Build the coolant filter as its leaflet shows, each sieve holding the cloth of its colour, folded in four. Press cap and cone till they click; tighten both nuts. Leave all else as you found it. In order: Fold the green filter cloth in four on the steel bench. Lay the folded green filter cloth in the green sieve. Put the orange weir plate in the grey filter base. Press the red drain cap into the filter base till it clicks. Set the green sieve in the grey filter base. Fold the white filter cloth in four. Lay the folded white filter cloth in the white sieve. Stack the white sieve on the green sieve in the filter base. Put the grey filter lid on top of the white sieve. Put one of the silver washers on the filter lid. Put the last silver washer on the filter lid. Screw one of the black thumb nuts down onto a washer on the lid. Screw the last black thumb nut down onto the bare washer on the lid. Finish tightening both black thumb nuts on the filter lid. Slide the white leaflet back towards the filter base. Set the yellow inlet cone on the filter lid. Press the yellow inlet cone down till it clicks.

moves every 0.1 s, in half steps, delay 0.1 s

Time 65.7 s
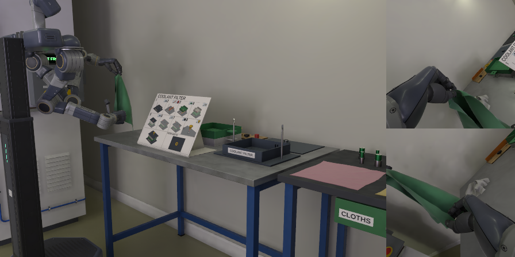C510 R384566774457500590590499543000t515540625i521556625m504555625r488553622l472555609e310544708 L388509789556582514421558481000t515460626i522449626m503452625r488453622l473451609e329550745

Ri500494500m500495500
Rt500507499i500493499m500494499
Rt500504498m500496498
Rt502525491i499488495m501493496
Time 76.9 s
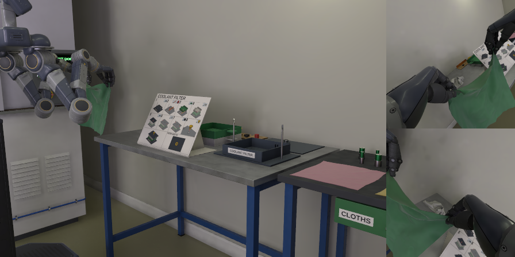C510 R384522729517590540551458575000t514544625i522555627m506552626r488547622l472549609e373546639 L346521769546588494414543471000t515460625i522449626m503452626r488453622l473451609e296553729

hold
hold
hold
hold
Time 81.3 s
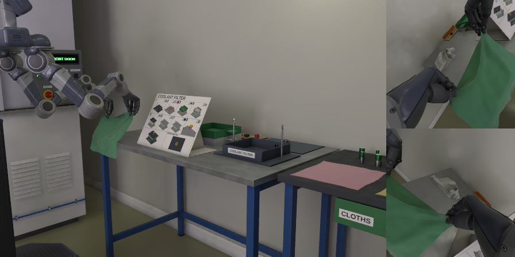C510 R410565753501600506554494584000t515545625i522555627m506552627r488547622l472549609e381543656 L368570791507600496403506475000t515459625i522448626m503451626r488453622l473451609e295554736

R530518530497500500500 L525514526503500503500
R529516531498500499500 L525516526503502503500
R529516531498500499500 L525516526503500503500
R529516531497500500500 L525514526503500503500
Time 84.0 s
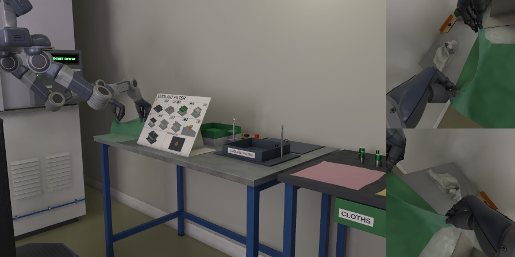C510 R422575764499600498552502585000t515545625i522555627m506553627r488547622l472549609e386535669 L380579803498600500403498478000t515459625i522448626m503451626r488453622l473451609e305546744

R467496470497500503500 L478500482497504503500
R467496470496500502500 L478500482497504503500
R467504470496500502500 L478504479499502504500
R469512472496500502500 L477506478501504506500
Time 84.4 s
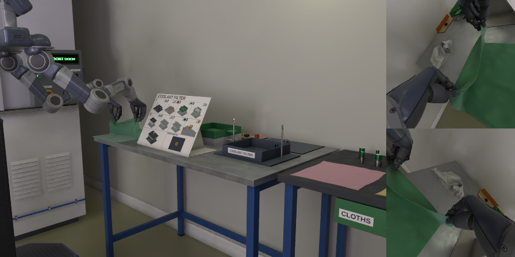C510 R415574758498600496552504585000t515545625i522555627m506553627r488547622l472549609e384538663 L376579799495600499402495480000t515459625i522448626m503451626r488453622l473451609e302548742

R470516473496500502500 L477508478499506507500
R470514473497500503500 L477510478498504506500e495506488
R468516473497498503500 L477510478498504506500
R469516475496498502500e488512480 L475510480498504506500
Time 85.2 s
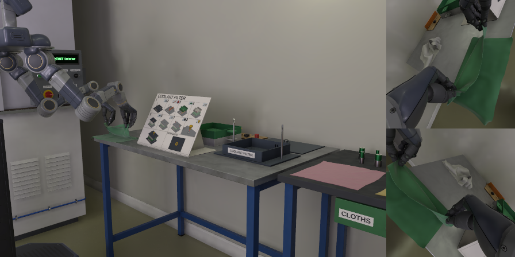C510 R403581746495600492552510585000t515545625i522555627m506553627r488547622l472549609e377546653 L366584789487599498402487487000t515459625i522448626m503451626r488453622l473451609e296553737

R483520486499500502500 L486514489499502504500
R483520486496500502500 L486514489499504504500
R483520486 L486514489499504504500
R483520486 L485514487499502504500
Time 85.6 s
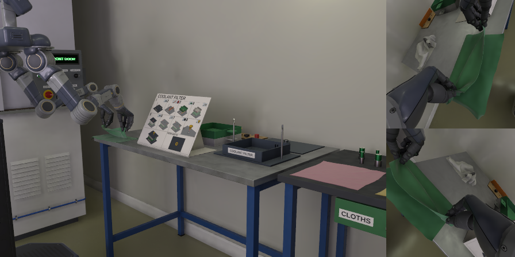C510 R399586742494599490552512585000t515545625i522555627m506553627r488547622l472549609e373549651 L363587786483599498402483489000t515459625i522448626m503451626r488453622l473451609e294555736

R483518486499500502500 L485514487499502504500
R483516486 L486512489499502504500
R489510491 L492508494
L497502497
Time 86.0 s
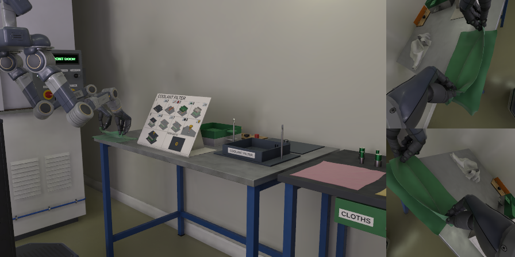C510 R396590739493599489552513585000t515545625i522555627m506553627r488547622l472549609e369552648 L361590784480598498403480491000t515459625i522448626m503451626r488453622l473451609e292556735

hold
hold
hold
hold
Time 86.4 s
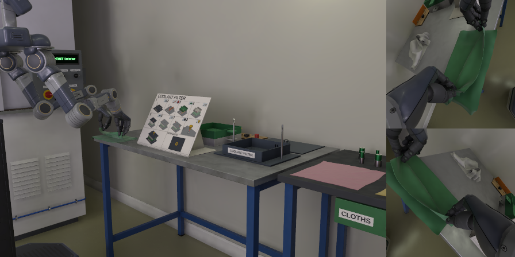C510 R395590739493599489552514585000t515545625i522555627m506553627r488547622l472549609e368552648 L360591784479598498403479491000t515459625i522448626m503451626r488453622l473451609e292556735

R498498499
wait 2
R494506495 L494504498501500498500
R491512492497500500500 L489510494501500496500
R488512493 L489512491501500496500
R488512493499500502500 L491512492501500496500
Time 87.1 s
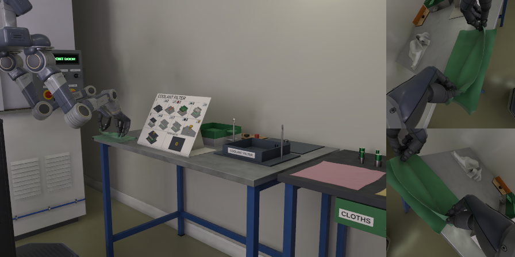C510 R395592738493599488552514584000t515545625i522555627m506553627r488547622l472549609e367553647 L360592783481598498402481491000t515459625i522448626m503451626r488453622l473451609e290557734

R489512494499500502500 L489514494501500496500
R491514492496500502500 L489514494499500494500
R491514492e500500497 L491512492499500494500
R489512494e498500496 L491512492501500496500
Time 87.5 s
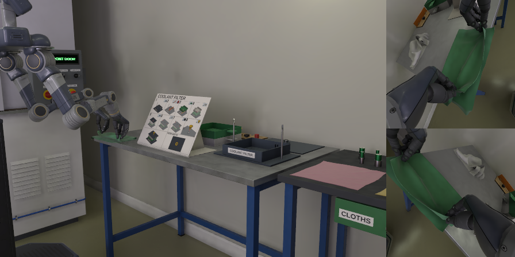C510 R393595737491599486551516584000t515545625i522555627m506553627r488547622l472549609e365554647 L358595781484599499402484491000t515459625i522448626m503451626r488453622l473451609e285560733

R493506496 L493506496
hold
hold
hold
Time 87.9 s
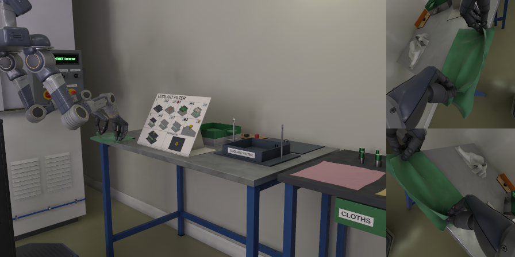C510 R392597736491599486551517584000t514546625i522555627m506553627r488547622l472549609e365554646 L357596781486599499401486490000t515459625i522448626m503451626r488453622l473451609e283561732

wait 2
Rm499484491 Lt507453471
Rt506536480i497478489m499490493r499505500l499504501 Lt505463480i497520490m502507495r499495500l498495501
Rt502507495i498498497m498506498r499518502l498513501 Lt501491494i499500498m501491499r499484501l498484501
Rt502481500i499515499m500515499r499527502l500524500 Lt500517499i499482499m501477501r499475500l499477501
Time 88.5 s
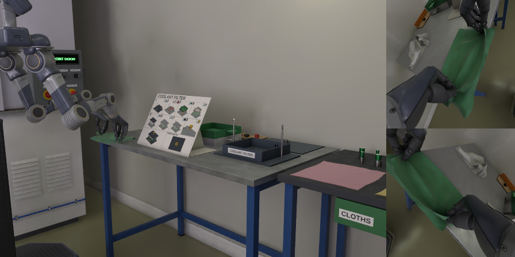C510 R392597736491599486551517584000t514547624i522555627m505554626r487549622l471551610e365554646 L357596781486599499401486490000t515458625i522447626m503450626r487451622l472449610e283561732

Rt501472500i499519500m499519499r500518500 Lt500524500i499480500m501481500r500481500l501479499
Rt502468500i499520499m500517500r501508498 Lt500528501i499478499m501483500r501490499l501489499
Rt500484500i500509499m500509500r501505498l501507499 Lt500513500i500491499r501494499l501493499
Rt500496500i500501499m500502500r501504499 Lt500503500
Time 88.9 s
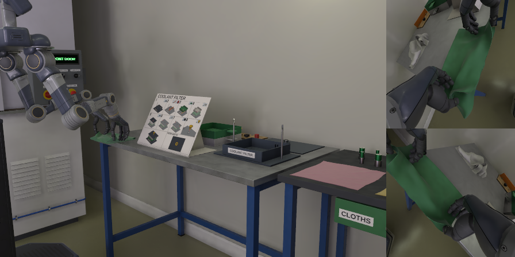C510 R392597736491599486551517584040t515519624i521575626m504574625r487570622l472573610e365554646 L357596781486599499401486490039t515481624i521425625m504428626r487429622l472426610e283561732

Li500502500m500499500r500497500
hold
Rt500501500
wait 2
R495488496 L496488499
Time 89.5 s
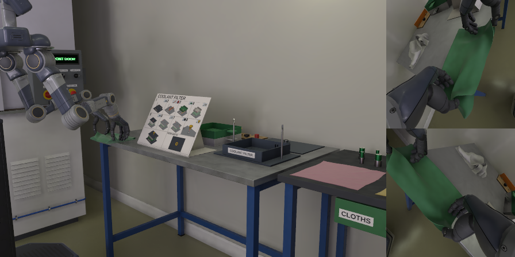C510 R392597736491599486551517584040t515519624i521574625m504574625r488574622l472576609e365554646 L357596781486599499401486490040t516481624i521426625m504426625r487425622l472423609e283561732

R492476494 L494478498
R492472491 L493474499
R492472494 L493474499
R492472494 L493474499
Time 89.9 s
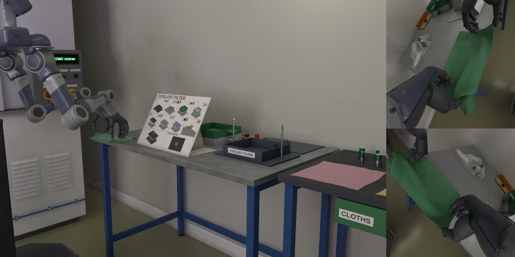C510 R391592734491599486551517584040t515519624i521574625m504574625r488574622l472576609e365554645 L356592781486599499401486490040t516481624i521426625m504426625r487425622l472423609e283561732

R495472493 L492472501498500499500
R508466491504496498500 L486472514499508489500
R517458488508490496500 L477470528500516482500
R523456488509488495500 L474472535499518479500
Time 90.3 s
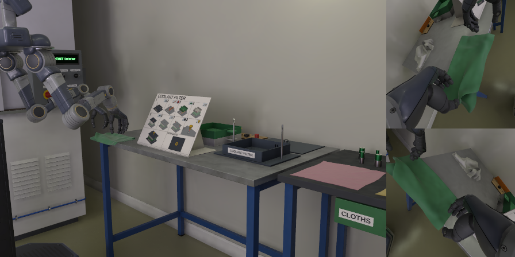C510 R392585733492599488550514586040t515519624i521574625m504574625r488574622l472576609e366553644 L355586783491600499401491495040t516481624i521426625m504426625r487425622l472423609e283561733

R523456488509488495500 L474472535498520477500e507498514
R524456486509488495500 L474472535498520477500
R524456486509490495500e515482479 L476472535498518477500
R526456488509490495500 L475472534498518477500
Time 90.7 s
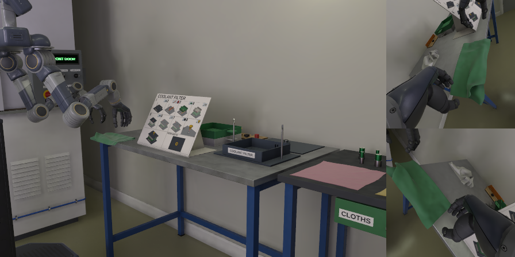C510 R398576730497600495542506591040t515519624i521574625m504574625r488574622l472576609e368551640 L350580790508600498401508509040t516481624i521426625m504426625r487425622l472423609e284561736

R523460488509490495500 L476474532499518479500
R511476493507492498500 L483484520500512487500
R503492497
L498498499
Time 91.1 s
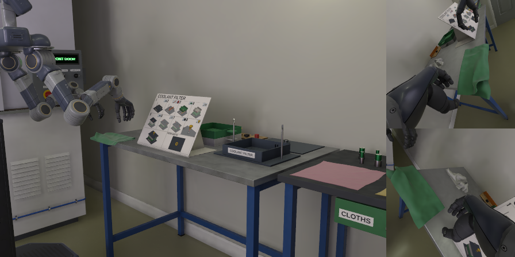C510 R402569729500600500536500593040t515519624i521574625m504574625r488574622l472576609e370548637 L347576796520598496404521520040t515481624i521426625m504426625r487425622l472423609e286559741

hold
hold
hold
L492518504494502485500
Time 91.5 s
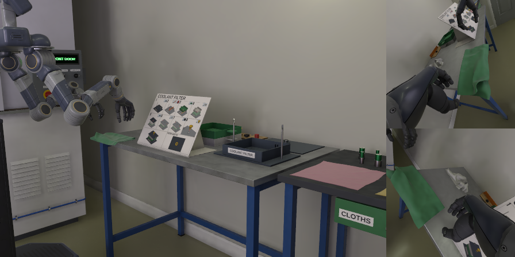C510 R402569729500600500536500593040t515519624i521574625m504574625r488574622l472576609e370548636 L347576796520598496404520520040t515481624i521426625m504426625r487425622l472423609e286559741

L485534506491504470500
L481540508491506467500
L482540509491506467500
R497498500 L484540510491506467500
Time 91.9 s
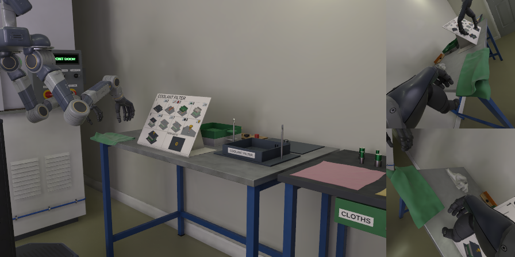C510 R402569729500600500536500593040t515519624i521574625m504574625r488574622l472576609e370548636 L345583797542590488413543521040t515481624i521426625m504426625r487425622l472423609e280562741

L482542509491506467500
L484542507491506467500
L484542507491506467500
L486540507491506467500
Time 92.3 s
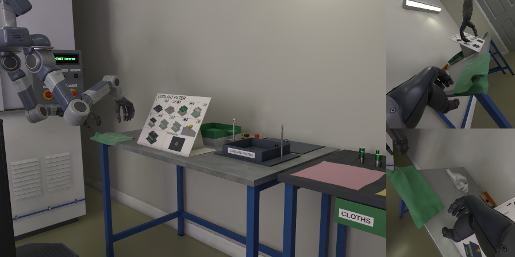C510 R402569729500600500536500593040t515519624i521574625m504574625r488574622l472576609e370548637 L343591798560578481425563522040t515481624i521426625m504426625r487425622l472423609e279562743

L486536507493504468500
L492520504495504481500
L496506499499502494500
hold
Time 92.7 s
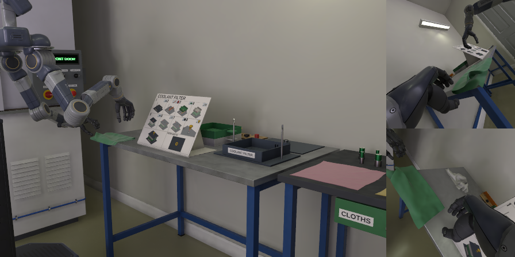C510 R402569729500600500536500593040t515519624i521574625m504574625r488574622l472576609e370548637 L341597800573564476439577520040t515481624i521426625m504426625r487425622l472423609e281560751

hold
hold
hold
R473506527500504500500
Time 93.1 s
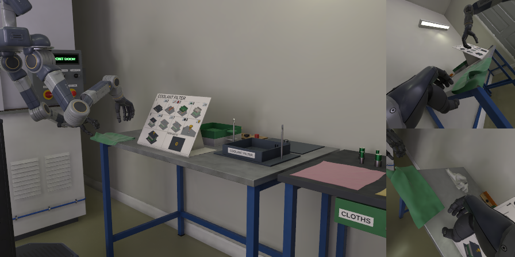C510 R402569729500600500536500593040t515519624i521574625m504574625r488574622l472576609e370548637 L341597799573564476439576521040t515481624i521426625m504426625r487425622l472423609e280560750

R448510553500508500500
R438512563500510500500
R435512563500510500500e506508549
R436512562501508498500e509504552
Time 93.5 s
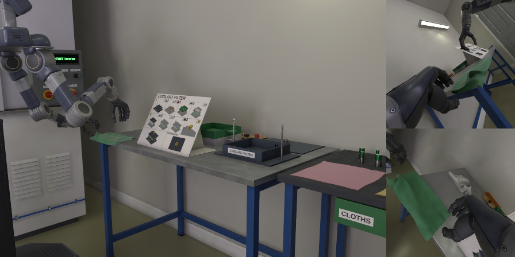C510 R392572740499600500542500591040t515519624i521574625m504574625r488574622l472576609e370550643 L341597800572565476439576521040t515481624i521426625m504426625r487425622l472423609e280560750

R439512561501508498500
R439514561500510500500
R439512561500510500500
R440512560501508498500
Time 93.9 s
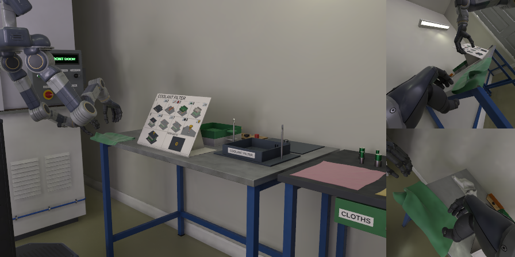C510 R377575756500600500549500587040t515519624i521574625m504574625r488574622l472576609e372551659 L341597800572565476439576521040t515481624i521426625m504426625r487425622l472423609e280560750

R443514557501508498500e502494564
R456522544500510500500e498496550
R470530530500510500500e489502532
R478534521502510501500e485506521
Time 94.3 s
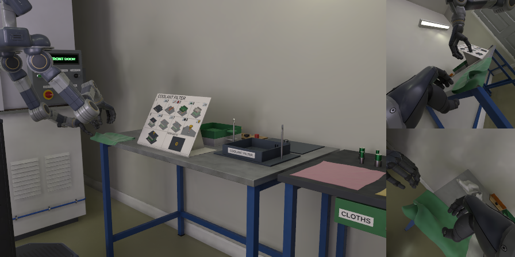C510 R367580766500600499555501584040t515519624i521574625m504574625r488574622l472576609e370551670 L341597800573565476439576520040t515481624i521426625m504426625r487425622l472423609e280560750

R479534519503510500500
R478536521501510498500
R478534521500510500500
R487520513500506500500
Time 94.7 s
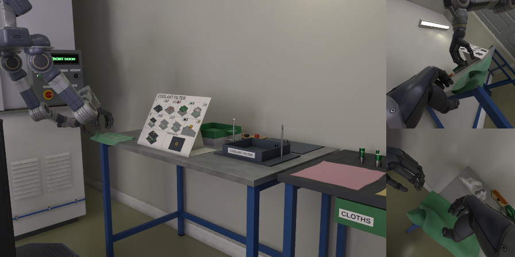C510 R363588771500600500561500579040t515519624i521574625m504574625r488574622l472576609e367552675 L341597800573565476439576521040t515481624i521426625m504426625r487425622l472423609e280560750

hold
hold
hold
hold
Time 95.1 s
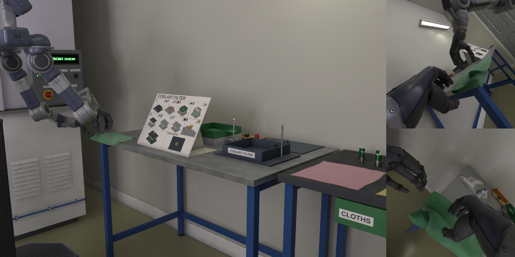C510 R362589771500600500562500579040t515519624i521574625m504574625r488574622l472576609e367552676 L341597800573565476439576521040t515481624i521426625m504426625r487425622l472423609e280560750

R498510499
R501522498
R503526500
R503526500
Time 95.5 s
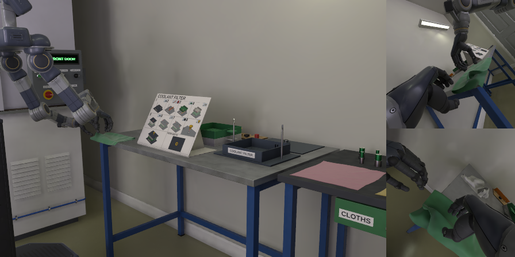C510 R363592772500600500562500579040t515519624i521574625m504574625r488574622l472576609e366553675 L341597800573564476439576521040t515481624i521426625m504426625r487425622l472423609e280560750

R501526498
R503524497
R501514498
hold
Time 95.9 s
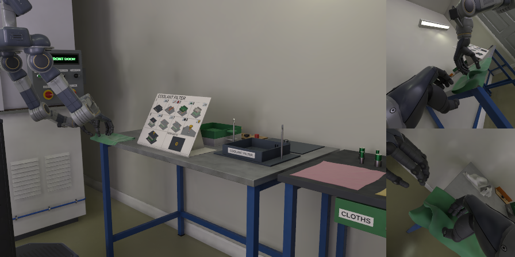C510 R364598772500600500562500579040t515519624i521574625m504574625r488574622l472576609e364554674 L341597800573565476439576521040t515481624i521426625m504426625r487425622l472423609e280560750

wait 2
Rt500505500i500496500m500495500r500495500l500495500
hold
Ri500496500m500495500r500495500l500495500
Rt500504500i500496500m500495500r500495500l501495500
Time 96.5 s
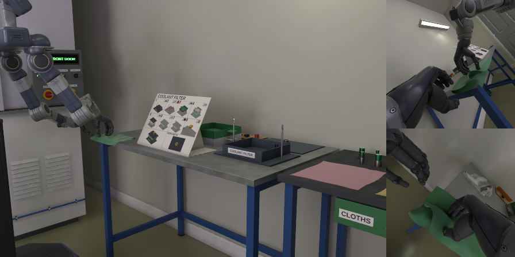C510 R363598772500600500562500579033t515523624i521571625m504571625r488571622l472573609e364555674 L341597800573565476439576521040t515481624i521426625m504426625r487425622l472423609e280560750

Rt500504500i500496500m500495500r500495500l501495500
Ri500496500m500495500r500495500l500495500
Rt500504500i500496500m500495500r500495500l500495500
Rt500504500i500496500m500495500r500495500l500495500
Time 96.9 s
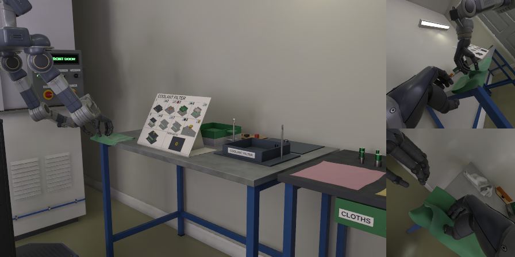C510 R363598772500600500562500579024t515527624i521567625m504565625r488565622l473567609e364555674 L341597800573565476439576521040t515481624i521426625m504426625r487425622l472423609e280560750

Rt499504500i500496500m500495500r500495500l500495500
Rt499504500i500496500m500495500r500495500l500495500
Rt500504500i500496500m500495500r500495500l500495500
Rt500504500i500496500m500495500r500495500l500495500
